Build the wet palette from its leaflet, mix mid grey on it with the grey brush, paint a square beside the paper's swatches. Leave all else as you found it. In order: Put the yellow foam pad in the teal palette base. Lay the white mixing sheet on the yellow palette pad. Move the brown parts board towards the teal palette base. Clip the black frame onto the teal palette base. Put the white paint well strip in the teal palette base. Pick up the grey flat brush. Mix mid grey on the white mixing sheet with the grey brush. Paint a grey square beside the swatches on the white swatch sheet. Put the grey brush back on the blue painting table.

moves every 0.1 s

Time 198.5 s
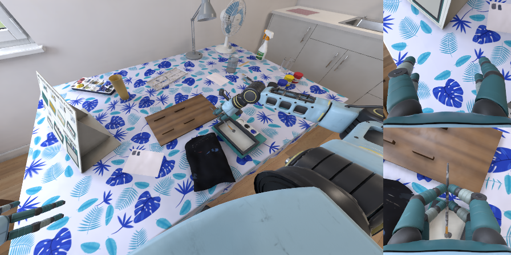C552 R535622366456585529555500584000t519493630i519509630m481508630r481492631e612562296 L389612257498587550600500503112t519566631i519434631m481434631r481566631e408499195 E474552

R501499507e497500505
R496499506e496500507
R493499502e496502506
R493499497
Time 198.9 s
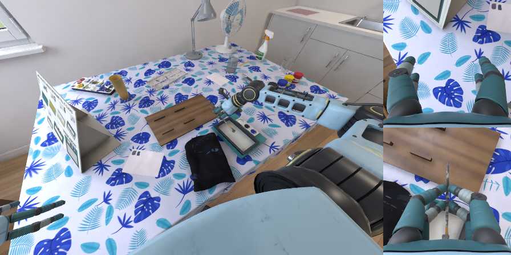C552 R535622368456585529555500584000t519493630i519509630m481508630r481492631e611562298 L389612257498587550600500503112t519566631i519434631m481434631r481566631e408498195 E474552

R496499493
R500499491
R504499493
R507499496
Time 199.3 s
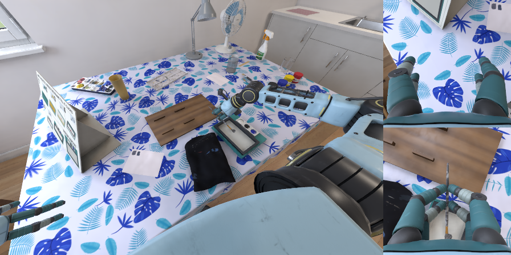C552 R534622366456585529555500584000t519493630i519509630m481508630r481492631e611556299 L389612257498587550600500503112t519566631i519434631m481434631r481566631e408499195 E474552

R507499501
R505499505
R501499506e501533496
R497500506e499550494
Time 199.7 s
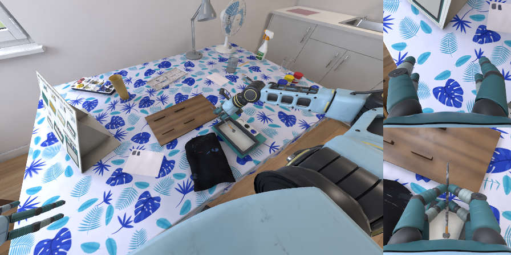C552 R536622367456585529555500584000t519493630i519509630m481508630r481491631e611554299 L389612257498587550600500503112t519566631i519434631m481434631r481566631e408498195 E474552

Re498541495
hold
hold
hold
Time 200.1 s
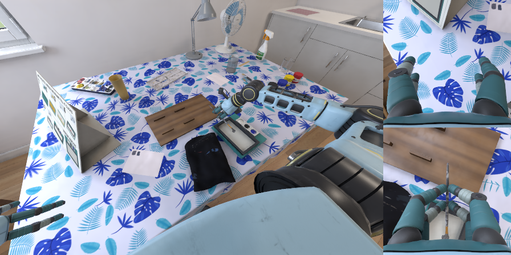C552 R535622368456585529555500584000t519493630i519509630m481508630r481492631e611564297 L389612257498587550600500503112t519566631i519434631m481434631r481566631e408498195 E474552

hold
R497499497
R496499495
R497499492e501500498
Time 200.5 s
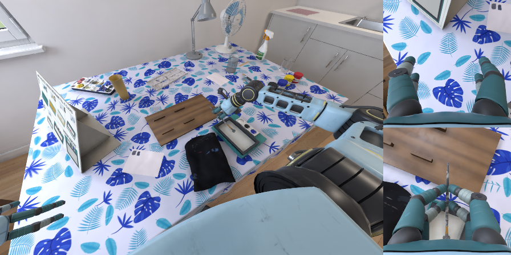C552 R534622368456585529555500584000t519493630i519509630m481508630r481492631e611565297 L389612257498587550600500503112t519566631i519434631m481434631r481566631e408498195 E474552

R500499491e503494497
R504499492e503498495
R507499496
R507500501
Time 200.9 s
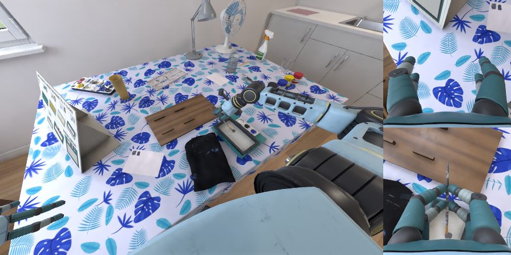C552 R535622366456585529555500584000t519493630i519509630m481508630r481491631e612564296 L389612257498587550600500503112t519566631i519434631m481434631r481566631e408499195 E474552

R506500505
R501500506
R496499506e496497508
R493499502e496499507
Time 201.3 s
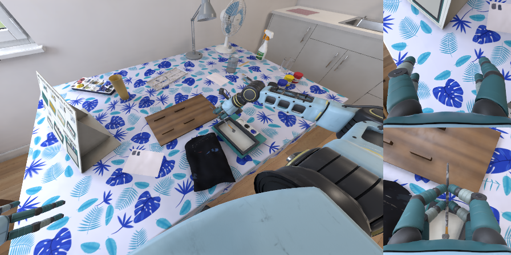C552 R535622368456585529555500584000t519493630i519509630m481508630r481492631e611564297 L389612257498587550600500503112t519566631i519434631m481434631r481566631e408498195 E474552

R493498498t500512494r501517491
R496499493
R500499491
R504500492e501458505
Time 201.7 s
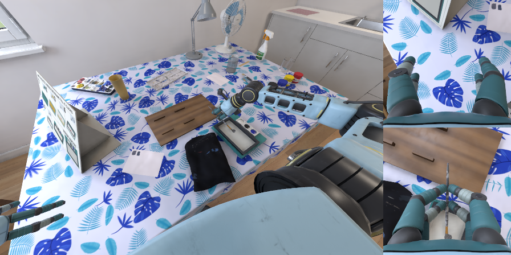C552 R534622367456585529555500584000t519493630i519509630m481508630r481491631e611560298 L389612257498587550600500503112t519566631i519434631m481434631r481566631e408499195 E474552

R507499496e498455506
R507499501e499475503
R506499505e500504499
R501499506e502537494
